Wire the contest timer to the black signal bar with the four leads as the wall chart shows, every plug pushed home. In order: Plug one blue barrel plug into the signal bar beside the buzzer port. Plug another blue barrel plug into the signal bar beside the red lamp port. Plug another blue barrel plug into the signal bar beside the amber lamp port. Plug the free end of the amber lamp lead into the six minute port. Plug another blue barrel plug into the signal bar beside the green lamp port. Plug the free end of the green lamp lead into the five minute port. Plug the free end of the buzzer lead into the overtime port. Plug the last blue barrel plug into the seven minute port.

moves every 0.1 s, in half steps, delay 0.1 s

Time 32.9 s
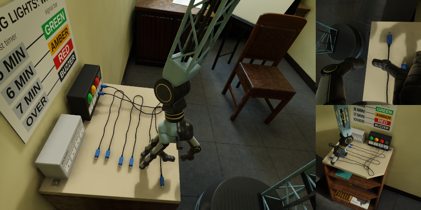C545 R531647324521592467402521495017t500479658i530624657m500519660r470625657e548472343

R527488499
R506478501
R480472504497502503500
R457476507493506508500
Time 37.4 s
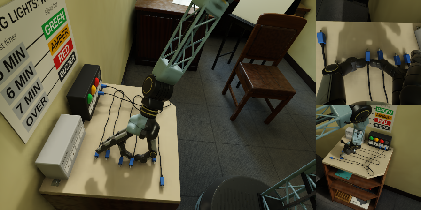C545 R489654326475581446403484520006t500483657i530616664m500513659r470618663e560498384

Ri500492505r500492506
R500502500i500492505r500492505
R500496500t500508497i500492505m500487494
R501488502i500492505r500496503
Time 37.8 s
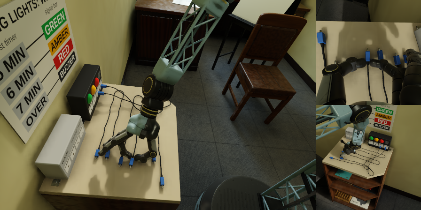C545 R489654326475581446403484520006t500483657i530607670m500512659r470611668e560498385

R505474503502502499500i500492504m500487493r500493504
R505466509502506499500m500489494
R501466520503516497500t500505497i500496502m500492496r500499500
R498474535503524497500t500504498i500496502m500494497
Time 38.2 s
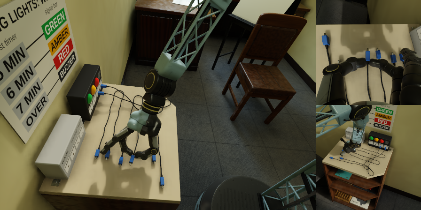C545 R490649327474581448404484523005t500483658i530598675m500512660r470600675e561493385

R494478543505530496500m500493497
R493482549506536495500m500494497
R492486550506538495500t500505497i500499500m500492496
R492486550506538495500t500506497m500491495
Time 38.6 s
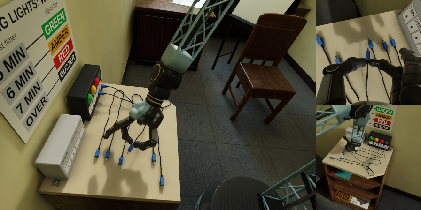C545 R488645337465584458412486544005t500483658i530595677m500512660r470601675e566487387

R493484552505538493500t500507496m500490494
R493484552505538493500m500489493
R490486552505536493500t500508496m500487493
R489488553505536493500t500509495m500487492
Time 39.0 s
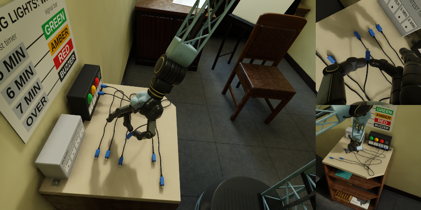C545 R487642348460587472426488567005t500483658i530594676m500512660r470601675e570483389

R483490552502538496500m500486492
R475492551502538499500
R467498555498538501500e519524533
R460502556495536504500e529544551
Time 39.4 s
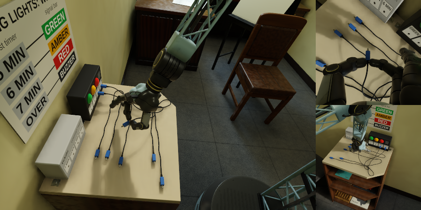C545 R483640358457588482444489582005t500483658i530594676m500512660r470601675e571480389

R457504555495536507500e536558561
R456502557496538508500e536566561
R454504555498538510500t500508496m500487493e538570559
R453504556496538511500t500509495m500486492
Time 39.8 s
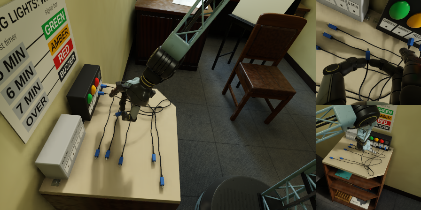C545 R474640370451587492468491594005t500483658i530594676m500512660r470601675e577490398

R454504555496538511500
R453504553498536510500
R454506545499532508500
R455512537501526507500
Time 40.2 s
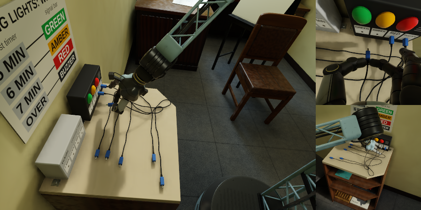C545 R465641382445584504495492600005t500483658i530594676m500512660r470601675e581502406

R459516523502516506500e490552503
R465518511501508504500
R474514503
R483510501t500508496m500488494
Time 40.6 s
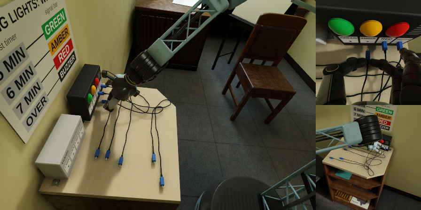C545 R455645387443582511509493599005t500483658i530594676m500512660r470601675e578511406

R492504499t500506497i500499500m500492496
R496500498t500505497
Rt500506497m500491495
R499500498t500507496i500501500m500489494
Rt500508496m500488494
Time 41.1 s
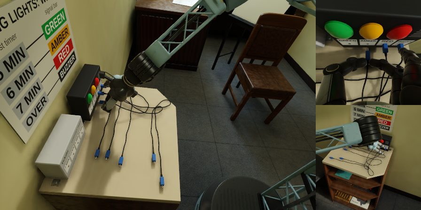C545 R454645388443581511509493599005t500483658i530593676m500512661r470601675e577513405

Rt500509495m500487492
Rm500486492
Rt500510495
Rt500511494m500484490r500507496
R497498500t500512493m500482489
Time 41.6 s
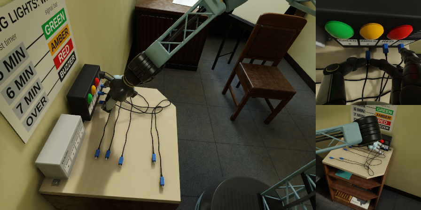C545 R454646387443581511509493599005t500483658i530595676m500512661r470601675e577513405

R493496501502498499500
R490494500t500509495i500499500m500486492
R490494500t500506496m500490495r500501499
R490496503t500507496m500489494r500501499
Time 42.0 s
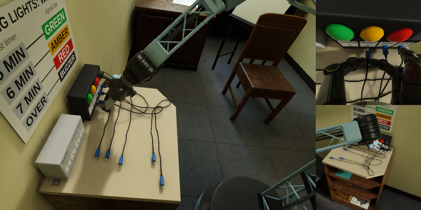C545 R453645387443582511508492599005t500484659i530595676m500512661r470606671e575512404

R488498502t500508495i500501500m500487493
R487502500t500509495m500485492
R487504500500502500500t500510494m500484491
R481504502500504500500t500511493m500482489
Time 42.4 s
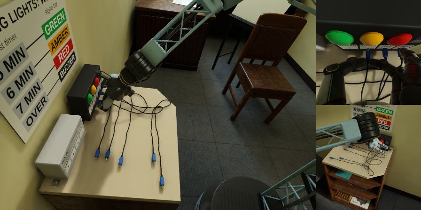C545 R451645388443582512509492599005t500484659i530595676m500512661r470603673e574512403

R476506502500504500500t500512493m500481489
R473504501
R474506503
R475506505502500499500
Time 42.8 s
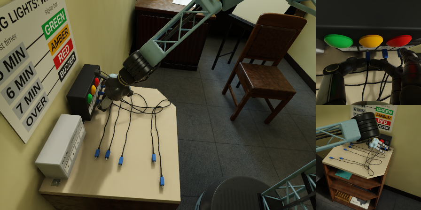C545 R449645388444582513511492599006t500483658i530595676m500513659r470603673e573512402

hold
hold
hold
hold
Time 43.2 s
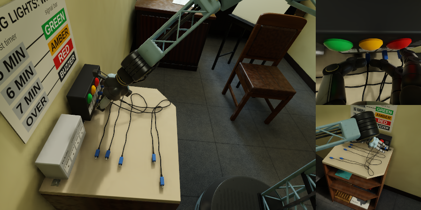C545 R448645388444582514512492599006t500483658i530595676m500513659r470603674e571512401

hold
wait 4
R488506502
R494506502
R503506503
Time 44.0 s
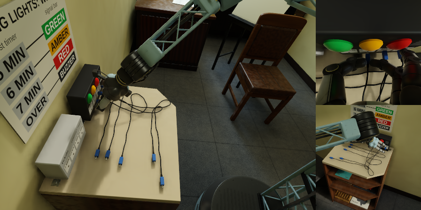C545 R448645388444582514513492599006t500483658i530595676m500512659r470603674e571512401

R511506501
R518504500500498500500
R523502500e519504518
R521500501t500510495i500499500m500486493
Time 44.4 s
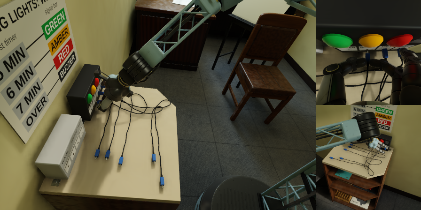C545 R450645388444582514512492599006t500483658i530595676m500512660r470603674e573512402

R513500500t500507497m500490496
R506500498
Rm500490495
hold
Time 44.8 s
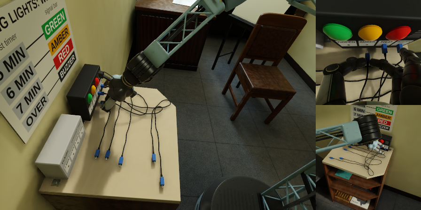C545 R453645388444582513512492599006t500483659i530594677m500513661r470603674e576513404

hold
hold
R497498500
R493496501
R490494500
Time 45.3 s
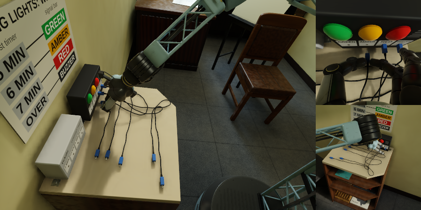C545 R453645388444582513512492599006t500483659i530594676m500513661r470603674e576513404

R487494500
R486494501
R487496500
R490500500
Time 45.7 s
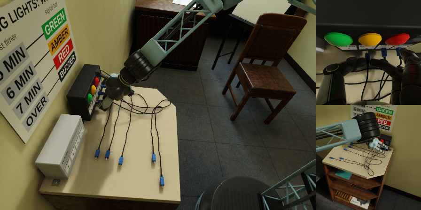C545 R450644388444582513512492599006t500483659i530594676m500513661r470603674e574512403

R490504500t500508496i500501500m500489494
R490506500t500509495m500487493
R488506502m500486492
R484502503t500511494m500484491
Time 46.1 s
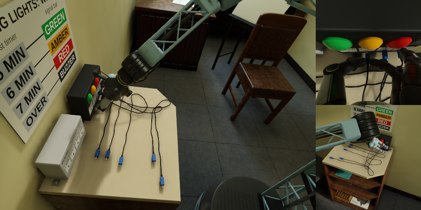C545 R449645388444582513512492599006t500483659i530595676m500513661r470603674e572512401

R480502501t500512493m500483490
R479502499t500513493m500482489
R479500499
R481500502500494500500t500512493
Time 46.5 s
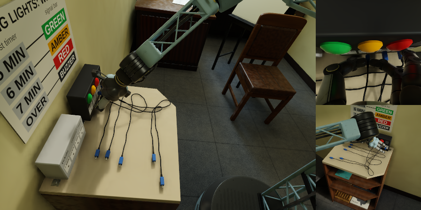C545 R447645388444582515515492599005t500483659i530596676m500512660r470603674e571513400

hold
hold
hold
hold
R491502502
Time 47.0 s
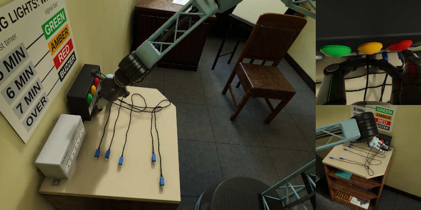C545 R447645388444582516517493598005t500484659i530596676m500512660r470603673e570514400

R494502502
R498502501
R500500500r500506496
Rt500508494i500506497m500487492
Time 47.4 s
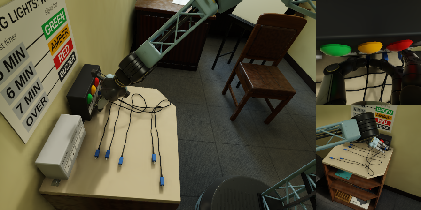C545 R447645388444582516517492598005t500484659i530596676m500512661r470603673e571514400

Rt500501497i500512494m500498497r500512491
Rt500497499i500524485m500505499r500519486
R497500503t500496500i500518489m500507500r500519485
Rt500496500i500517487m500507501r500517486
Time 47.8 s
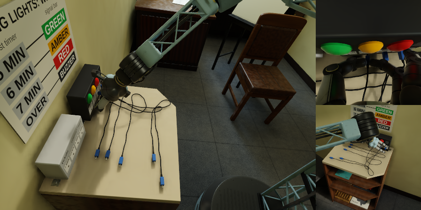C545 R447645388444582514514493599006t500483658i530607670m500513659r470609670e571513400

Ri500510492m500503501r500513488
Rt500499500r500507494
hold
Rr500502498
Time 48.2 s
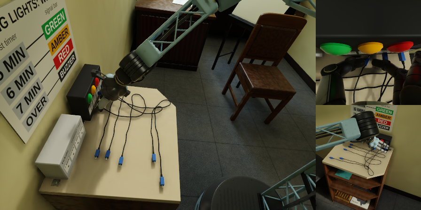C545 R447645388444582513512492599015t500480658i530623658m500519660r470623659e570513400

Rr500499500
Rr500499501
hold
R502500499t500499500m500501500
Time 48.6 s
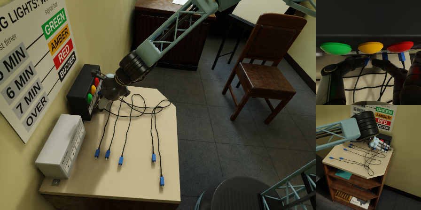C545 R447645388444582513512492599015t500479658i530625657m500518660r470624657e570513400

R503502497500506500500
R506502495500512500500e502518506
R510504490503522500500
R516506487506530501500
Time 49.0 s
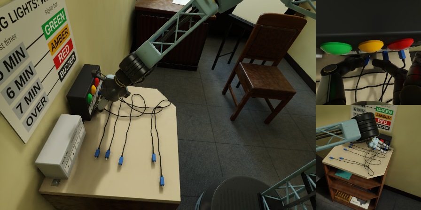C545 R448646388445582517518492598017t500479658i530625657m500519660r470625657e571514401

R515506483507536499500
R516506485507538497500
R517508483506538498500
R516508485506536498500
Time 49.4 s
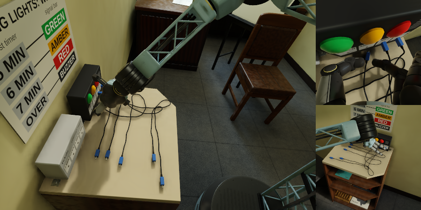C545 R451647385451581531539488591017t500479658i530625657m500519660r470624657e568517398

R511506488505528496500
R507502492503520497500
hold
R503500500
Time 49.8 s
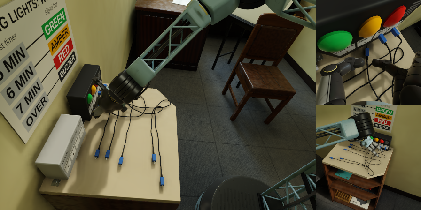C545 R454648383460581543557485581017t500479658i530625657m500519660r470624657e563519393

R501500502502500499500
hold
hold
R498506501
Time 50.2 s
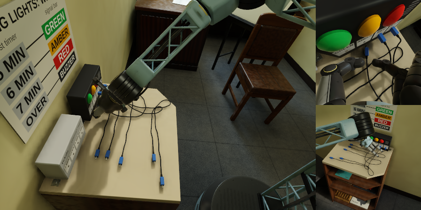C545 R454648383461581544557485580017t500479658i530625657m500519660r470624657e562519393

R496512501
R494522502500502500500
R493526503
R491526505500502500500
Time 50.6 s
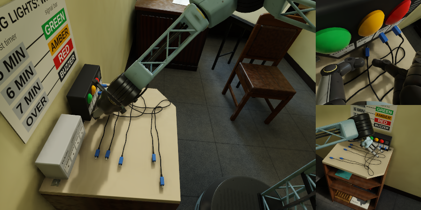C545 R453651384461581544558484580017t500479658i530625657m500519660r470624657e561521392

R489518506e493522498
R491510508e500516500
R494506505
hold
